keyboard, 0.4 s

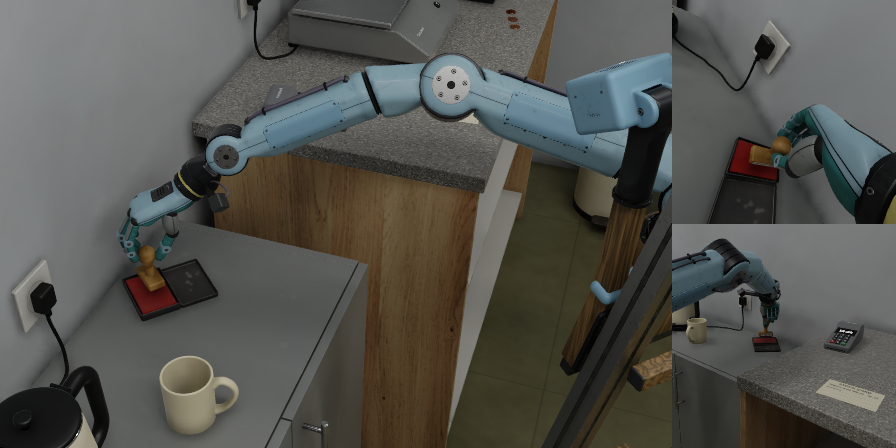R -316 1003 1202, -20 98 -6, -94 -21 -26, 24, tips 15 29 124, 21 69 125, 4 68 125, -12 63 122, -27 65 109. Camera 1103, 1 61 79, 100 -1 0

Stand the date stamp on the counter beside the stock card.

> d5 r21 s2 x15 thumb 0 1 -1 index 0 -2 0 middle 0 -1 0 ring 0 -1 0 little 0 -1 0
